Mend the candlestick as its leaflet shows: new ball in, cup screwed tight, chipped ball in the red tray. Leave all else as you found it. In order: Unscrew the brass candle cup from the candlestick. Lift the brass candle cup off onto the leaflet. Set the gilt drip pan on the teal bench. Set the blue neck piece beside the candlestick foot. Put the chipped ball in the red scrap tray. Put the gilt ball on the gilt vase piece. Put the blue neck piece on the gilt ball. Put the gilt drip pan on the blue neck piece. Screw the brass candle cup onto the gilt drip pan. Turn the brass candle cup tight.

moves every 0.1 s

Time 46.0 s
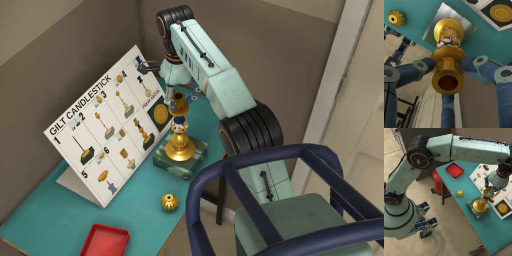C549 R491718466500600500552500585039t500473647i524514647m476514647e529663388

R500500500500552499500
R500500500501553500500
R500500500501552500500
R500500499500552499500
R500500500500552499500
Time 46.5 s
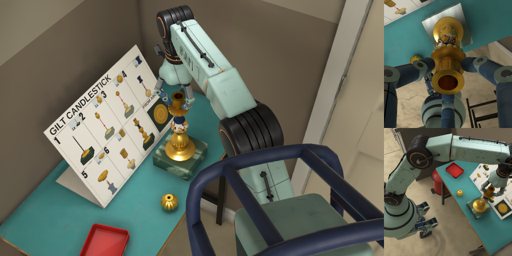C549 R491718465500600500600500503039t500473647i524514647m476514647e529663387

R500500500500552500500t500506500i495498500m504498500
R500500500500553500500
R500500500500549499500t500506500i495497500m504498500
R500500500500530499500t500500499i499499500m504497500
R500500500500510500500t500505498i495497498m504497498
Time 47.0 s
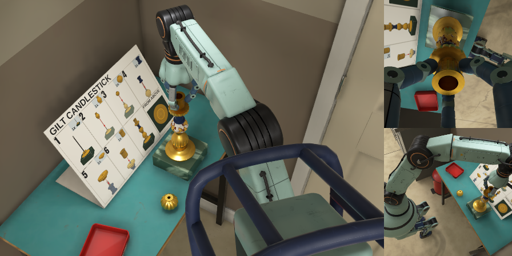C549 R491718466500600500568500427032t500476648i521512647m480512647e529663388

Rt500511496i487493494m510493495
R501500500500497500500t500517493i480490490m517490491
R501499500500478500500t500518492i479489489m518489490
R500499500500457500500i481489489
R500499499500447500500i482488490m519490490
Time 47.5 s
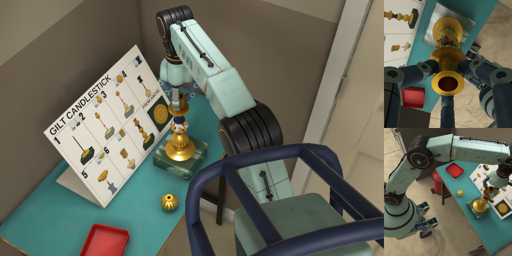C549 R491718466500600500588500452029t500478647i519512647m480511646e529663388

R500499499500446501500t500516493
R500499499500447501500
R500499500500446501500
R500499500500446500500
R500499500500446500500
